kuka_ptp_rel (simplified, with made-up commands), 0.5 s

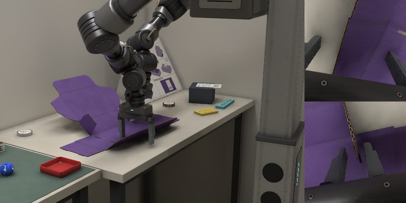R joints 63 16 -114 86 -54 -38 -11, 470 -144 47, 24 -5 -97, -21 -98 0, 30. L joints 55 5 -109 80 -63 -29 66, 360 52 17, -4 0 -100, 99 -12 -4, 109. Torso joints 943. Base. Camera -332 1409 540, 41 -88 -25, -91 -42 0

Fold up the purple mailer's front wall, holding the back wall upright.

R: PTP_REL {A1 1.89, A2 -0.02, A3 2.09, A4 -4.37, A5 -2.41, A6 9.35, A7 -3.16}
L: PTP_REL {A1 -0.01, A2 -0.02, A3 -0.01, A4 -0.08, A5 0.02, A6 0.04, A7 -0.05}
L: GRIP(109.9)
